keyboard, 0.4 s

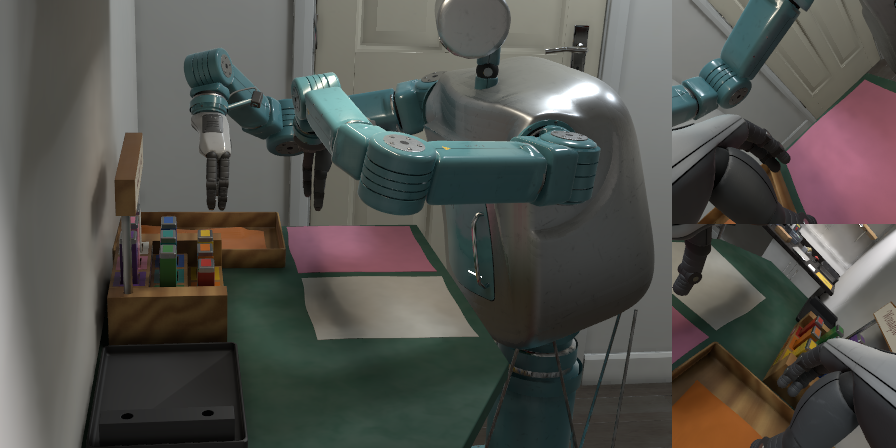R -181 509 1623, 0 100 0, 12 0 -99, 60, tips 15 9 124, 21 84 126, 4 84 125. L -15 509 1643, 0 100 0, 12 0 -99, 60, tips 15 -9 125, 21 -84 126, 4 -85 126. Base. Camera 1416, 1 32 95, 100 -4 0

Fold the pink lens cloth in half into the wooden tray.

B -68 0 0.0
